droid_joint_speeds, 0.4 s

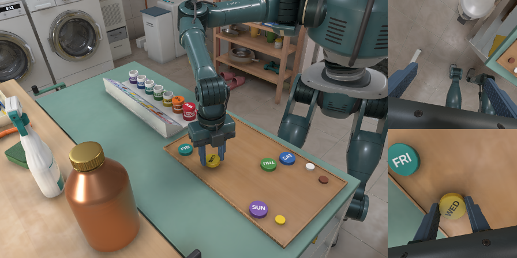R joints 93 47 -107 87 -87 75 -7, 514 -276 33, 0 0 -100, -72 70 0, 41. L joints 115 51 -98 101 -72 98 -130, 446 243 235, 0 0 -100, 0 -100 0, 110. Torso joints 333. Base. Camera 1046 -31 596, -69 -38 -62, -45 89 -5

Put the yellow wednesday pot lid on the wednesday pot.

[0.34, 0.70, -0.02, 0.54, -0.01, 0.27, -0.91, 0.64, 0.00, 0.00, 0.00, 0.00, 0.00, 0.00, 0.00, 0.00, 0.000, 0.000, 0.000, 0.000]
